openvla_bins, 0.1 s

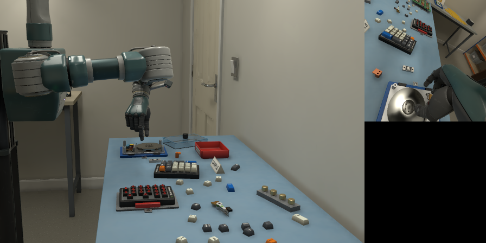R -136 48 1405, 9 98 18, -20 19 -96, 28, tips 15 17 124, 15 76 125, 7 44 74, -10 40 66, -21 40 59. Base. Camera 1246, 1 -98 -20

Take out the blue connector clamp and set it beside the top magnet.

113 128 133 127 128 125 73 128 128 128 128 128 128 128 128 128 128 128 128 128 128 128 128 128 128
